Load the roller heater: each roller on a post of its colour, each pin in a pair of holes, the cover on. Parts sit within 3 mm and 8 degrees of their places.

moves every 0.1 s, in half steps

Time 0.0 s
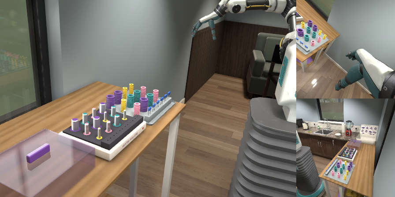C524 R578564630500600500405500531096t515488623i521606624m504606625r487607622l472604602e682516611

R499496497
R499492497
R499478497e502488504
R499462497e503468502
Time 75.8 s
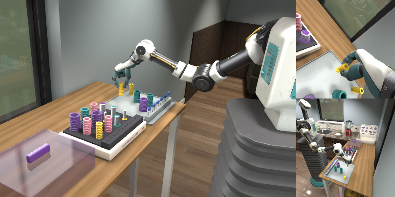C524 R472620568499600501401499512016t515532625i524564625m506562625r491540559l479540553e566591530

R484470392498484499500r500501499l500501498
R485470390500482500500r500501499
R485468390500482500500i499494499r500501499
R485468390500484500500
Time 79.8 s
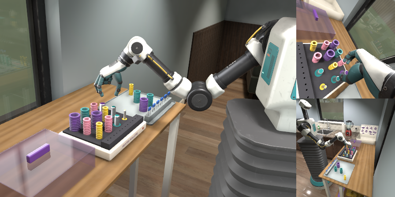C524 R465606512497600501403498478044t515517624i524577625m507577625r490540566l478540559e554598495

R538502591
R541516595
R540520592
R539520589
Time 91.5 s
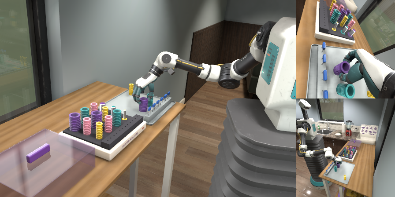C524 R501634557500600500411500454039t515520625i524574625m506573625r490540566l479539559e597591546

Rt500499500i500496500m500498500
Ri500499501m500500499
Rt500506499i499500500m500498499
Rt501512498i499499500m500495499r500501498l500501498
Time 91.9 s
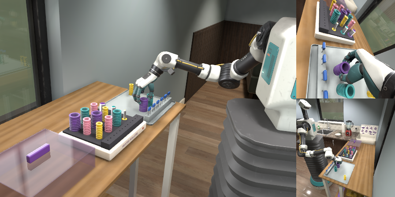C524 R501634556500600500411500454038t515519625i524572626m506572625r490540566l479539559e597591546

Rt501514498i499495499m500494499r500500497l501500497
R501494498t501511498m500493498r500500497l501500497
R501482498t500511498i500493499m500492498r500500497l501500497
R497466493r500500497
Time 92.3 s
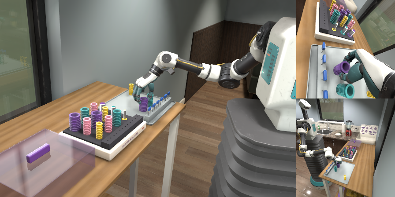C524 R501632556500600500411500454035t515521624i524572626m506572625r490540562l479539556e598591546

R478448482500502500500r500500497l500500498
R457440467500504500500i499495499r500500497l500500498
R437444450500506500500
R426454441500508500500t501512498r500501497l500501498
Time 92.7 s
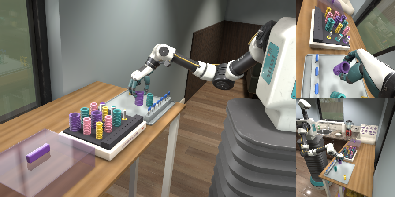C524 R493622551499600500410499456035t515521624i524572626m506571625r490540559l479539553e588593542

R421460438500508500500
R421462441500506500500
R421460441500506500500
R424460440502508501500r499501499l500501499
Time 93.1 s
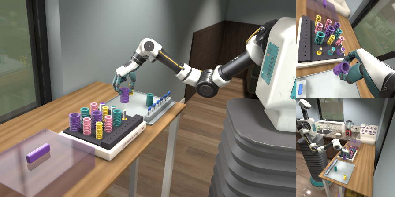C524 R476614538500600499408500461035t515521624i524572626m506571625r490541557l479540552e567595526

R424460440502508501500
R426460441502508501500
R433468448502506501500r500502499
R445478455500506500500
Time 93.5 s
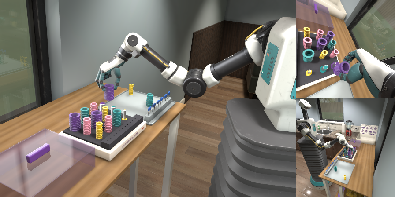C524 R460607527500600500406500466035t515521624i524572626m506571625r490542556l478541551e551590511

R468496471
R487508487
R499510497
hold
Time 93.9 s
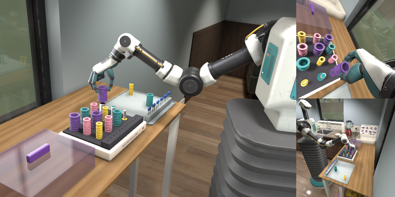C524 R455608523500600500405500468035t515521624i524572626m506571625r490543556l478541551e547587507

hold
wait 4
R504496498
hold
hold
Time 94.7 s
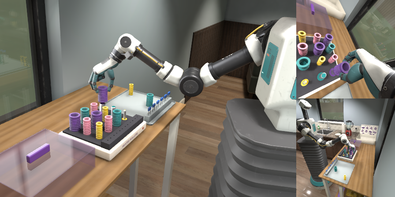C524 R456609523500600500405500468035t515521624i524572626m506571625r490543556l478541551e547588507

hold
R501504498
R501514498
R501524498
R501528498
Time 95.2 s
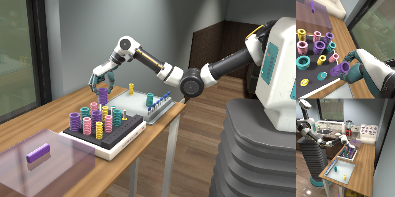C524 R456611523500600500405500468035t515521624i524572626m506571625r490543556l478541551e548589507

R501536498
R502542497
R502538497
R502526497t500509498i500496499m500494498
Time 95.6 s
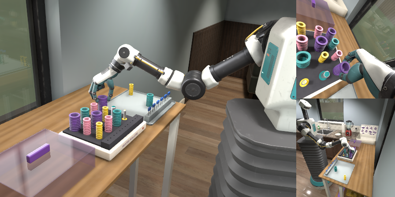C524 R456621523500600500405500468035t515521625i524572626m506571625r490543556l478541551e550591506

R501510498t500503500i500499500m500498500
R501502498t500499500i500501500m500501500
Rt500497500i500504500m500503500
Rt500496500i500505500m500505500
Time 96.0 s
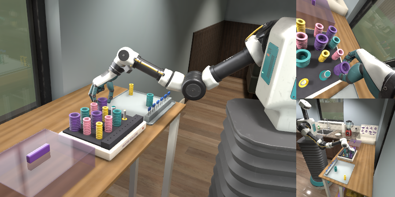C524 R455623523500600500405500468039t515519625i524573626m506573626r490543556l478541551e550591506

Rt500494500i500507500m500508500r500498504l500500503
Rt500496500i500504500m500505500l500499503
R504496498t500498500r500498507l501498506
Rr500500504
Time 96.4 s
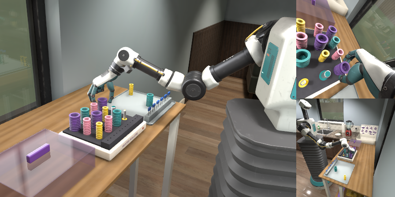C524 R455623523500600500405500468050t515514625i524579626m506579626r490541560l478540555e550591506

Rt500501500r500500504l500500503
Rl500500502
R501486498r500500502l500500502
R501472498r500500502
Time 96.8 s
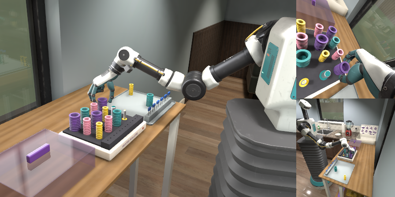C524 R455621524500600500405500468049t515515625i524579626m506579626r490541565l478539559e550591506

R503444499
R505416499t500501500i500499500m500499500r500499501
R521414515500496500500t500504499i500498499m500498499r500499500
R547438538500490500500t501509499i499496500m500496499r500500497l501500498
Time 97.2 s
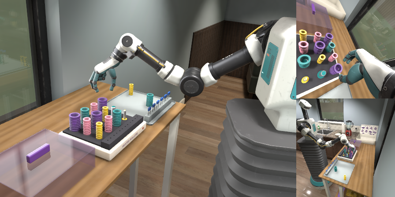C524 R458607526500600500406500466045t515517624i524577625m506578625r490540566l478539559e548588509

R566474557500488500500t501500500i500499500m500499500r500500501l501500500
R577504566500486500500t500497500i500501500r500500501
R579522567500486500500
R580526565500486500500i500501500m500501500
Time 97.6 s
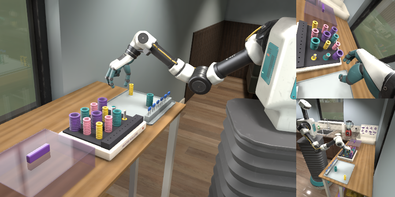C524 R474608540499600500410499457046t515516624i524578625m506577625r490540566l479539559e561591524

R580526565500486500500
R578526564498486499500
R577524566498486499500
R579526567500486500500
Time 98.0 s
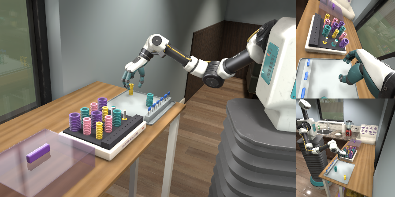C524 R490614554499600500415499448047t515516624i524578625m506578625r490540566l479539559e579589541

R579526567500486500500
R577526566500486500500
R571526560500486500500
R559526550500488500500
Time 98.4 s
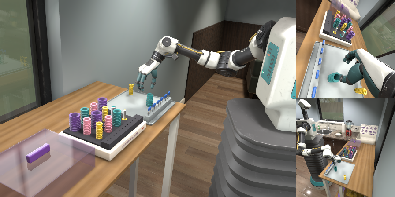C524 R505621568499600500421499439047t515516624i524578625m506578625r490540566l479539559e596580554

R540526534
R519524514501496498500
R506516501
hold
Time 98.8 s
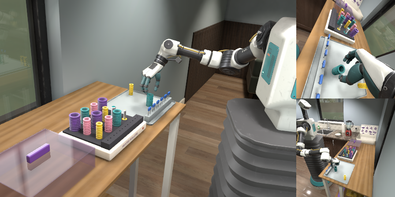C524 R509625571500600500422500437047t515516624i524578625m506578625r490540566l479539559e599578556

hold
hold
R501506498
R501516498
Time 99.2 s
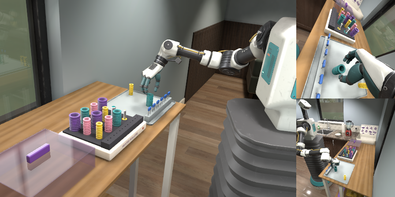C524 R509627571500600500422500437047t515516624i524578625m506578625r490540566l479539559e599579556

R499526497
R499530497t500505500i500495500m500495500
R499526497
R501514498i500495500m500495500
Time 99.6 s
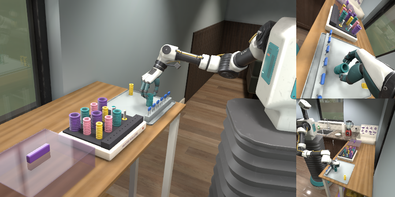C524 R509633571500600500422500437039t515520624i524573625m506573625r490540566l479539559e597582553

R501506498t500504500i500495500m500495500
Ri500495500m500495500
Rt500503500i500495500m500495500
Rt500503500i500495500m500495500
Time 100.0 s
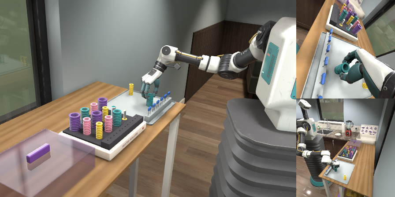C524 R509634572500600500422500437031t515522624i524568625m506568625r490540566l479539559e597583553

Rt500499500i500501500m500495500
R502496497t500501500i500499500m500499500
Rt500506499i499497499m500499499r500500499
Rt501512498i499495499m500497498r500500497l500500497
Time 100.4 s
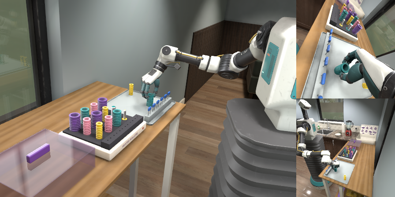C524 R509634571500600500422500437030t515522624i524568625m506567626r490540566l479539559e597582553

R501494498t500509498m500497498
R499482497i500495499m500496499r500500497
R497466493r500500497l501501498
R485452475500502500500t501508499l501501498
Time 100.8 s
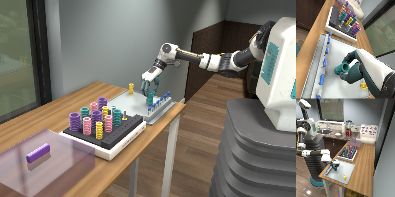C524 R509629571500600500422500437028t515523624i524567625m507566625r490540561l479540555e598581554

R468446452500504500500t501509499r500500497l500501498
R453450431500506500500r500500497l500500498
R443460421500506500500l500500498
R440468417500506500500t501510498i499495499m499496498r500501498l500501498
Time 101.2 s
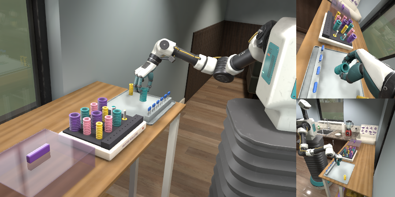C524 R498621557500600500420500440028t515523624i524567625m507566625r490540558l479540553e592586550

R440468417500506500500r500501498l500501498
R442468418500506500500
R442468418500506500500r499501499
R442468418499506502500t501510498i499494499
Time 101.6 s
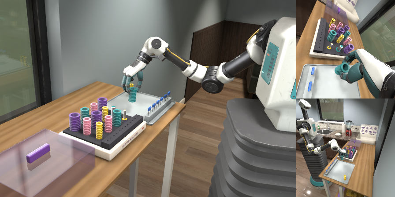C524 R486615540500600500417500444028t515523624i524567625m506566625r490541557l478541551e577594536

R442468418502506501500
R443468416502506501500t501511498m500495499r500502499
R446468420500506500500
R450472428500506500500
